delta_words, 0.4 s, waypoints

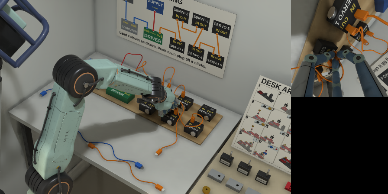R 156 1077 1255, 35 75 56, 39 -66 64, 17, tips 0 -22 145, 12 -6 143, -11 -7 142. Base. Camera 1152, 3 64 77, 100 -5 0

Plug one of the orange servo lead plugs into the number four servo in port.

R down 4 tipaway 0 open 15t500500500i466495476m533496477 B500500500
